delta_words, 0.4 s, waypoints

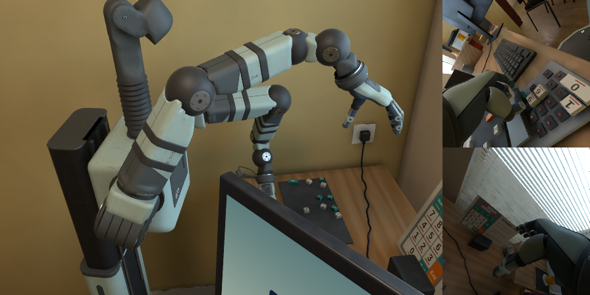R 290 501 801, 0 100 0, 99 0 -16, 81, tips 13 -10 103, 18 89 104, 3 90 105, -11 90 102. L 91 1041 1109, 1 100 -1, -11 1 99, 0, tips 15 -33 88, 18 -41 89, 6 -37 60, -9 -34 53. Base. Camera 1065, -3 56 83, 100 6 0

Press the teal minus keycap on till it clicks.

R right 1 away 1 tipaway 0 L up 3 away 2 tipaway 0t501494499i499505498m500500497r500500497 B500500500
